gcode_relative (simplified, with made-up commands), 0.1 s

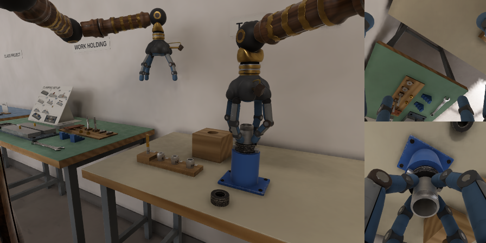R 538 -214 157, 0 -1 -100, 7 100 -1, 34, tips 0 -28 179, 27 0 179, 0 26 179, -27 -1 179. L 671 344 329, 0 0 -100, 0 -100 0, 195, tips 0 110 179, 110 0 179, 0 -110 179, -110 0 179. Camera -45 -514 336, 70 68 -21, 70 -72 -1

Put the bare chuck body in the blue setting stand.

T1 G91 G1 X0.0 Y0.0 Z0.0 A0.0 B0.0 C0.0 S37.1
T1 M100 (thumb) 0.0 -1.9 0.2
T1 M100 (index) 2.0 0.0 0.2
T1 M100 (ring) -1.7 -0.1 0.0
T2 G91 G1 X0.3 Y0.2 Z-0.2
